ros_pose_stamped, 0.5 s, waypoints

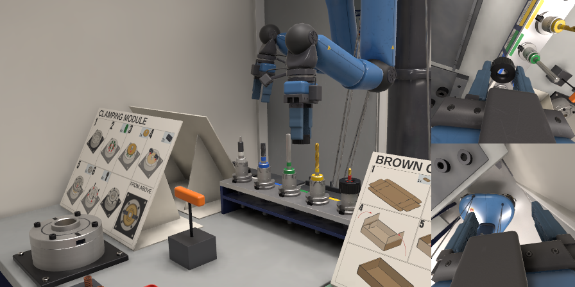R 347 -175 234, 18 3 -98, 20 -98 1, 94. L 327 416 210, 5 15 -99, 57 81 15, 41. Base. Camera 556 1497 427, -2 -98 -21, -100 3 -5
right_pose: {position: {x: 0.3471, y: -0.1754, z: 0.2339}, orientation: {x: -0.990, y: -0.103, z: -0.092, w: 0.006}}
right_gripper: {position: 0.0940}
left_pose: {position: {x: 0.3270, y: 0.4156, z: 0.2097}, orientation: {x: -0.299, y: -0.951, z: -0.080, w: 0.001}}
left_gripper: {position: 0.0411}
base: {forward: 0.0000, left: 0.0000, turn_left: 0.000}

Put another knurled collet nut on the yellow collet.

right_pose: {position: {x: 0.3473, y: -0.1753, z: 0.2339}, orientation: {x: -0.990, y: -0.103, z: -0.092, w: 0.006}}
left_pose: {position: {x: 0.3251, y: 0.5276, z: 0.2536}, orientation: {x: 0.203, y: -0.975, z: -0.065, w: -0.056}}
left_gripper: {position: 0.0013}
base: {forward: 0.0001, left: -0.0001, turn_left: 0.000}
